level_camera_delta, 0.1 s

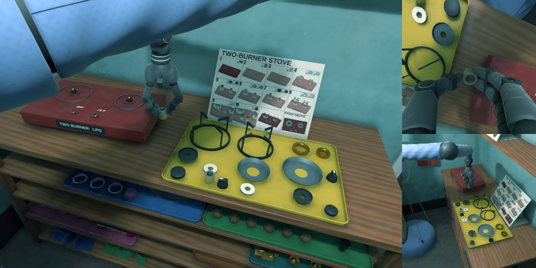R -111 531 817, 0 100 -1, -100 0 0, 22, tips 0 -23 177, 15 21 178, -15 21 179. Base. Camera 677, 3 61 79, 100 -5 0

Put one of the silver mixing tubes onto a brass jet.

R444496527500501500485t500509497i500494498m500492498 B500500500
